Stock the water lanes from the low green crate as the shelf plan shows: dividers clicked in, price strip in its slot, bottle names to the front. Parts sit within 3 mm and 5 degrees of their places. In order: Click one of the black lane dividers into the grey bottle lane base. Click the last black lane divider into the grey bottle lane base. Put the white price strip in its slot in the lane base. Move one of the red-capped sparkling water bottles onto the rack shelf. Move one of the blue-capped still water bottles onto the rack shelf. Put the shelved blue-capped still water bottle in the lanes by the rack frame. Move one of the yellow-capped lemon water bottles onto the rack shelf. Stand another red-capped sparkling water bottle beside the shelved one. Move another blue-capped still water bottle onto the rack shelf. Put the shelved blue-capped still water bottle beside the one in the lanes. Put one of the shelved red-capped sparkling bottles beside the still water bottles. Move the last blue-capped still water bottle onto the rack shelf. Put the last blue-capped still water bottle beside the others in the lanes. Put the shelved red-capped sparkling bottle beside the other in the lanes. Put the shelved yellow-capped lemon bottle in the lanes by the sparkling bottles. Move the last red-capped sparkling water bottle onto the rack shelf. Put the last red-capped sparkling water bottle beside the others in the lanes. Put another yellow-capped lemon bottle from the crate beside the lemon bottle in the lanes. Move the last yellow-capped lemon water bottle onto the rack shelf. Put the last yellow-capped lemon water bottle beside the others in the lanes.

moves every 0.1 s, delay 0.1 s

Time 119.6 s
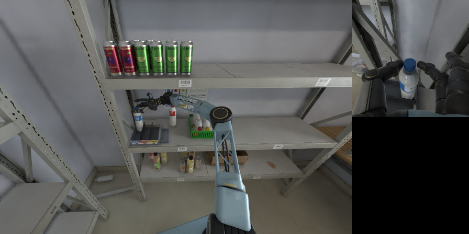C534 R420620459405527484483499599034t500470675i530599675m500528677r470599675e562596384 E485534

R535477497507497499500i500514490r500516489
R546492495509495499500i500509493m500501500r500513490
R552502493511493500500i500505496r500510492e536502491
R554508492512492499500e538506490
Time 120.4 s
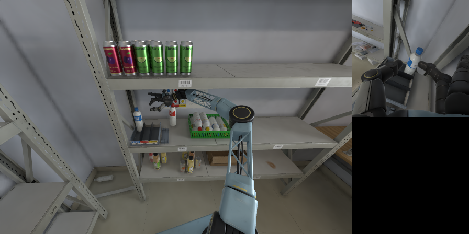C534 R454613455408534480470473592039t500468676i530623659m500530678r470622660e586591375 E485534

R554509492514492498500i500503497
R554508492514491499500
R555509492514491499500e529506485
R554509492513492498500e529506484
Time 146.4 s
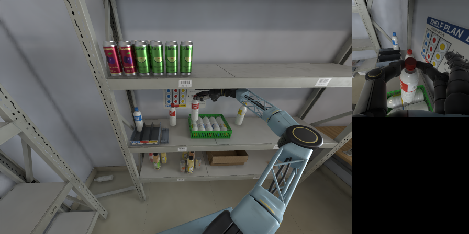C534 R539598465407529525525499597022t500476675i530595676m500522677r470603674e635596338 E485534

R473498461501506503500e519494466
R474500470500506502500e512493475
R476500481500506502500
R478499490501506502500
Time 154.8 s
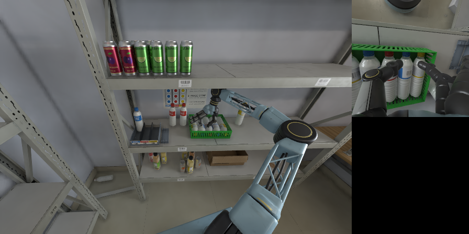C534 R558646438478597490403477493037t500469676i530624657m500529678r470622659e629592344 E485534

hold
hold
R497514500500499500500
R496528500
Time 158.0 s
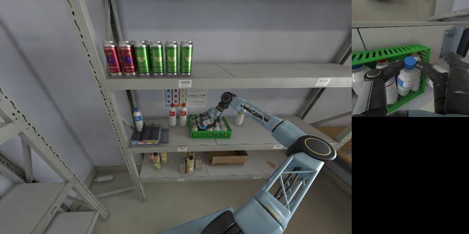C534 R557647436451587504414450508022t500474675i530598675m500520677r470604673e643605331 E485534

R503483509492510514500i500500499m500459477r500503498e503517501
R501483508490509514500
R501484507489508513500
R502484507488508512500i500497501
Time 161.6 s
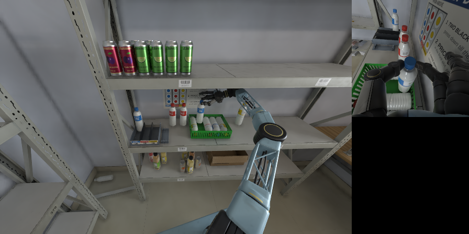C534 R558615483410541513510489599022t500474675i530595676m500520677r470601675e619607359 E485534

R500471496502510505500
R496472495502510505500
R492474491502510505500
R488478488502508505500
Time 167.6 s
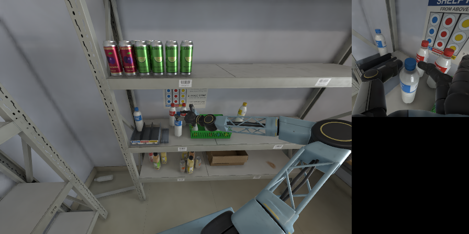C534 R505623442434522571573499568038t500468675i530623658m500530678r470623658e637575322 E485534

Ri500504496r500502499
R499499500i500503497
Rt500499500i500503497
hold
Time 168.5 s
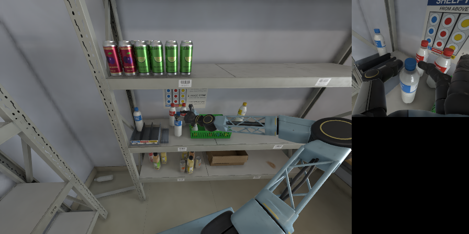C534 R504623442434522572573499568036t500469676i530622660m500528678r470625657e635573322 E485534

Rt500504499i500503498m500493498
Rt500513495i500500499m500479491r500497503
Rt500523489i500496503m500463480r500493506
Rt500529486i500492506m500456475r500492507
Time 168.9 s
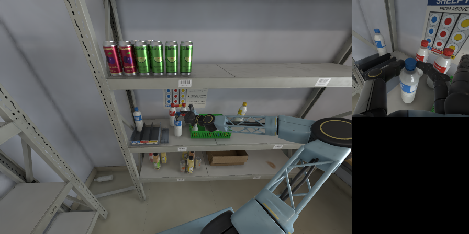C534 R504623442434522572573499568025t500475676i530622659m500523678r470624657e635573322 E485534

Ri500492506m500457476r500492506
R500497500t500529486i500492506m500456476r500492506
R500494500t500529487i500492505r500492506
R500490500i500492505r500492505
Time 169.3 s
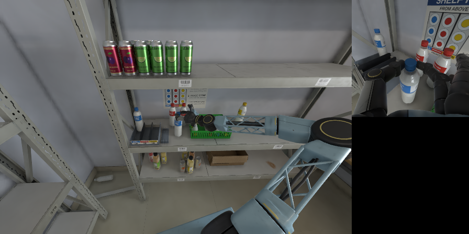C534 R504623442434522572573499568022t500477675i530614665m500522677r470614665e635573322 E485534

R499486499i500492505r500492505
R498482496i500492505r500495503
R495479492500499500500i500492505r500494503
R493477488i500491504r500494503
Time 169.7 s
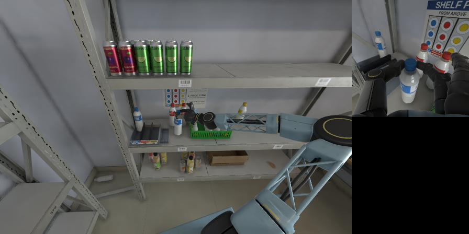C534 R504618441434522572573499568022t500477675i530605671m500522677r470606671e634569320 E485534

R489478485500498500500
R484481478500496500500i500495502r500495502
R479483470500495500500r500495502
R476486465500494500500
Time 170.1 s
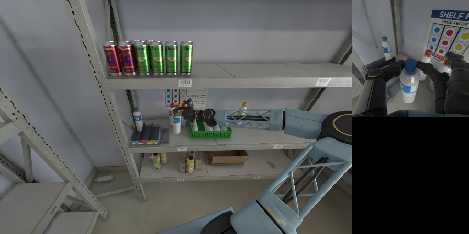C534 R499610435432523569571499570022t500477675i530596675m500522677r470600674e631562315 E485534

R472489462500493499500r500497501
R468493461499493500500
R464495460499492500500
R461497461500492500500
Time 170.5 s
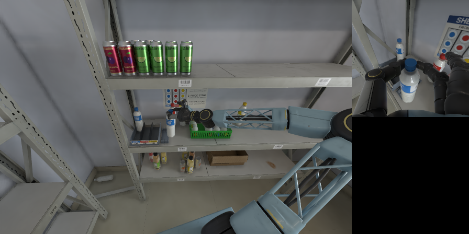C534 R488606420426524563565499576022t500477675i530595676m500522677r470595676e629556311 E485534

R459498466500492499500
R455499472500492499500
R451500477499491499500
R449501483499491500500
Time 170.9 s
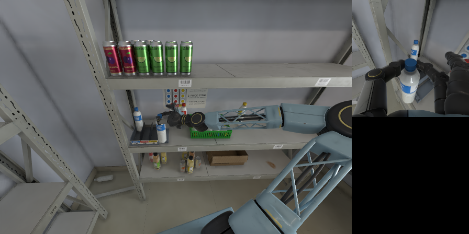C534 R471606405420525555556498583022t500477675i530595676m500522677r470595676e623552316 E485534

R448502487500492500500
R447503491500492499500
R448503496500493499500
R451503501500493499500
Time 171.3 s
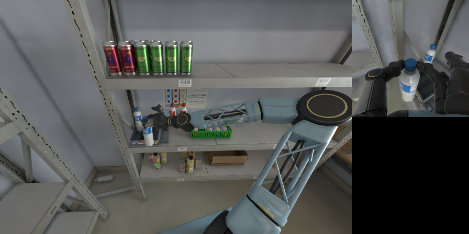C534 R449607399414526545546499589022t500477675i530595676m500522677r470595676e611551330 E485534

R455503506500494500500
R461503510499495500500
R468503514499496500500
R476502520500497499500
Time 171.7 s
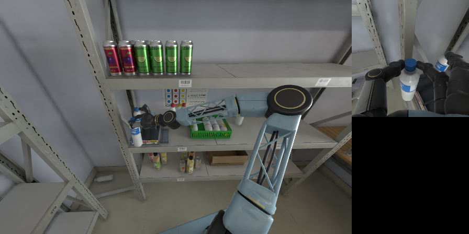C534 R430609401411527537538499593022t500477675i530595676m500522677r470595676e597553345 E485534

R483502526
R489501531500499500500
R493500533500499500500
R497500537
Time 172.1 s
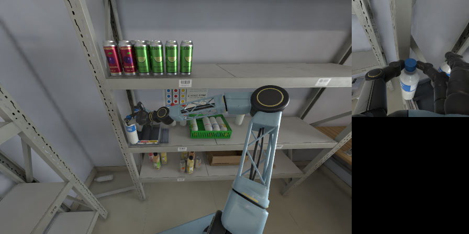C534 R421610411410528533534499594022t500477675i530595676m500522677r470595676e589557354 E485534

R498499538
R500500537
R500500534
R500499530
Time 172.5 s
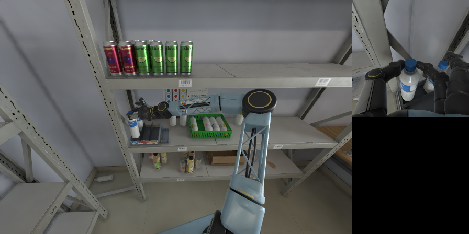C534 R420610426410528533534499594022t500477675i530595676m500522677r470595676e586563360 E485534

R500499526
R500499520
R500499515
R500499510
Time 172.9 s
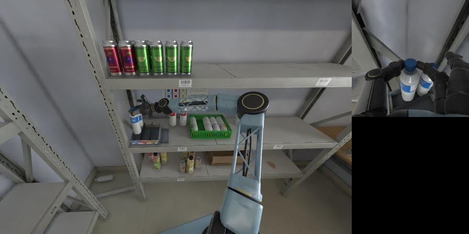C534 R420610437410528533534499594022t500477675i530595676m500522677r470595676e584567364 E485534

R500499507
hold
hold
hold
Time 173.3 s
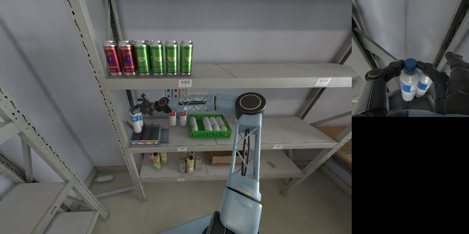C534 R419610441410528533534499594022t500477675i530595676m500522677r470595676e583569366 E485534

R501498500
hold
hold
hold
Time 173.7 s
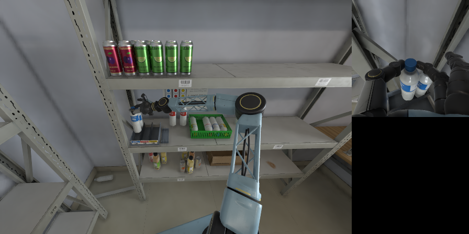C534 R420610441410528533534499594022t500477675i530595676m500522677r470595676e583568366 E485534

hold
hold
hold
R500505500
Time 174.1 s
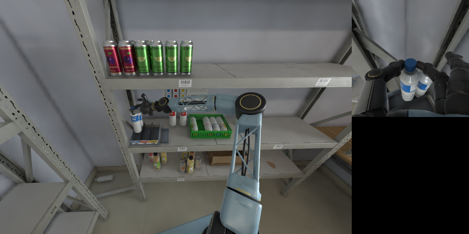C534 R420610441410528533534499594022t500477675i530595676m500522677r470595676e583568366 E485534

R500512500
R500517500
R500516500
R500514500
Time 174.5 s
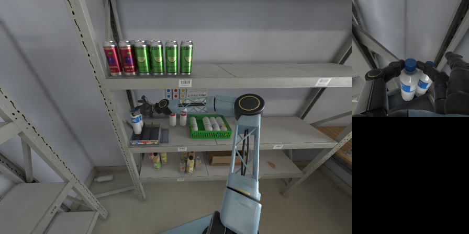C534 R420614441410528533534499594022t500477675i530595676m500522677r470595676e583571367 E485534

R500512501
R500510500
R500508500
R500504499
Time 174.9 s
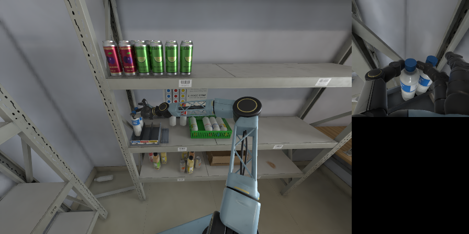C534 R419620441410527533534499594022t500477675i530595676m500522677r470595676e583576370 E485534

R501501499
hold
hold
R500501501
R499502502t500522491m500465484
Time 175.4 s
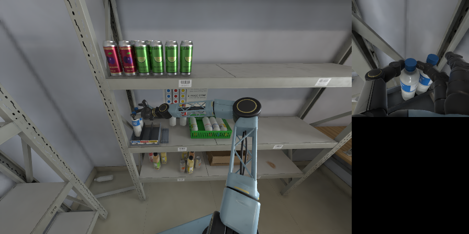C534 R419621441410527533534499594022t500477675i530595676m500522677r470595676e584577370 E485534

Rt500508497m500487496
Rt500499500m500500501
Rm500501500
hold
Rt500500499m500500499
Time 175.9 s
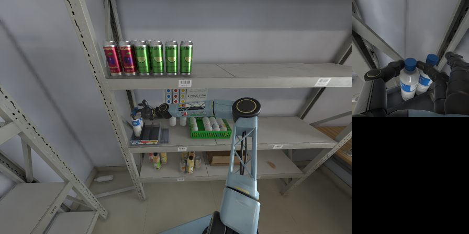C534 R419622442410527533534499594027t500474675i530595676m500524678r470595676e583577370 E485534

Rt500498500m500502500
Rt500495500i500510495m500505500r500510495
Rt500493501i500519489m500506500r500517491
Rt500493501i500520488m500504500r500517491
R500496500t500497501i500519487m500501500r500516489
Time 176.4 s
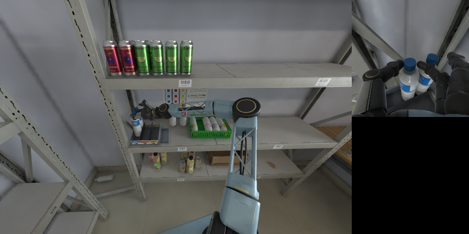C534 R419622442410527533534499594034t500471675i530602672m500528678r470602672e583577370 E485534

R504480499i500513490r500514490
R510464499i500508494m500501500r500511491
R523463502500502500500i500505496r500508494
R536474509500504500500i500503498
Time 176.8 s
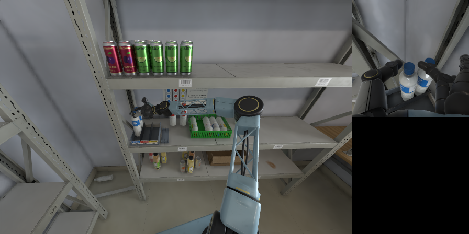C534 R421615442410527533534499594039t500467676i530621659m500530678r470622659e584572367 E485534

R547488516500506500500r500504496
R552495518500507499500r500503497
R553499519500508499500
R554500519500508500500r500503497
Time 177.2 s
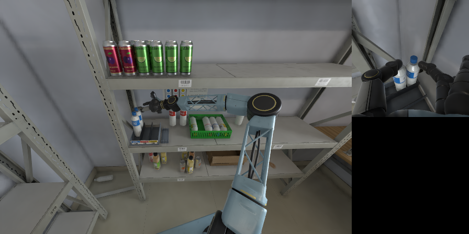C534 R438608447413528540542499591040t500468676i530625657m500531678r470623659e594566358 E485534

R555501520499508500500
R555501520499508499500r500504496
R553500519500508499500
R553500519500509499500
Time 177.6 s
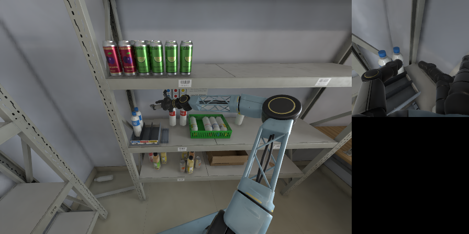C534 R461608455418529550552499585040t500468676i530624657m500531678r470622659e605564349 E485534

R554501520500509500500
R554500519500508500500
R554500520500508499500
R554500520499508499500
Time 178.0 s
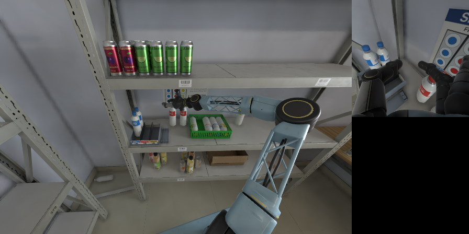C534 R483608463425529559562499579040t500468676i530624657m500531678r470622659e614564341 E485534

R552499519499508499500
R554500520500509499500
R554500520500509499500
R550500518500508500500
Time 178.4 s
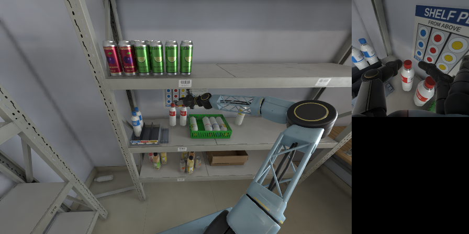C534 R506608472433530567570499571040t500468676i530624657m500531678r470622659e619563334 E485534

R532500512500505500500
R512501504
Rr500503498
hold
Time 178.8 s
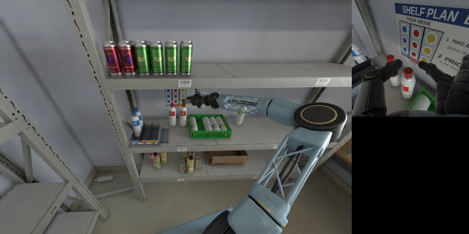C534 R520608477438531572575499566040t500468676i530624657m500531678r470622659e622563331 E485534

Rr500503497
R500500500r500501499
hold
R500500500
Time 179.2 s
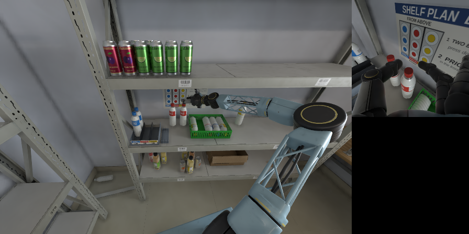C534 R520608477438531572575499566040t500468676i530624657m500531678r470625657e622563331 E485534

hold
R499500500
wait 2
R498510501501500501500
R496519502502500502500
R496526504503500503500
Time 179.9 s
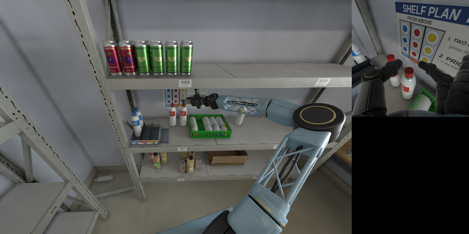C534 R519609477438530572575498566040t500468676i530624657m500531678r470624657e623564332 E485534

R496525503503500503500
R495524502503500503500
R495522502503500503500
R497514502
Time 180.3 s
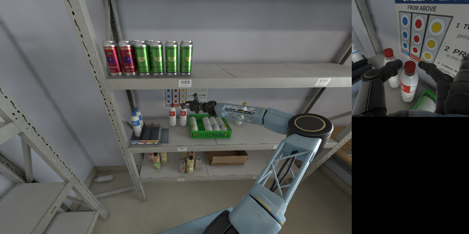C534 R517621478437524573576499566040t500468676i530624657m500531678r470624657e628578336 E485534

R499506501
R499500499
Rt500502500m500499500
Rt500506500m500495500
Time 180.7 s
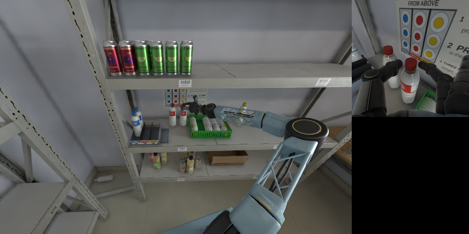C534 R517623479436522574576499565040t500468676i530624657m500531678r470624657e630585338 E485534

Rt500509500m500492500
Rt500511500m500489500
Rt500505500m500489500
Rt500501500m500499500
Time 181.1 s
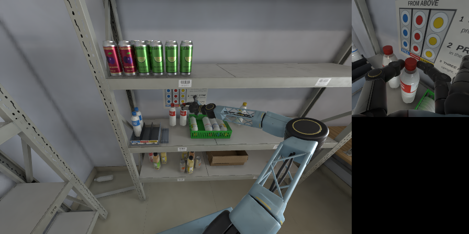C534 R517623479436522574576499565026t500475676i530624657m500525679r470624657e630584338 E485534

Rt500511495i500497503m500483493r500497503
Rt500523490i500494505m500467484r500493506
Rt500531485i500493506m500456475
Ri500492506r500492506
Rt500530486i500492506m500456475r500492506
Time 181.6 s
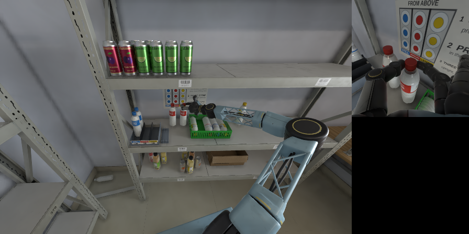C534 R517623479436522574576499566022t500477675i530620661m500523678r470619662e630584338 E485534

Ri500492506m500456476r500492506
Ri500492505r500492505
R500499500i500492505r500492505
R500497500i500492505r500492505
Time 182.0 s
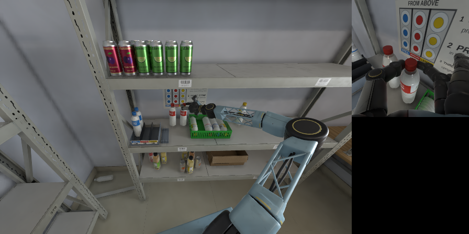C534 R517623479436522574576499566022t500477675i530611668m500522677r470610668e630584338 E485534

R500493500i500492505r500492505
R500489500
R500484499
R501478499
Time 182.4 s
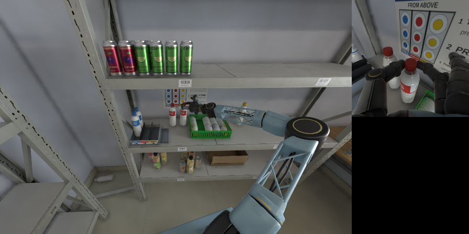C534 R517621479436523574575499566022t500477675i530601674m500522677r470601674e630583338 E485534

R501472499
R499471497
R496474493500499500500
R494475489
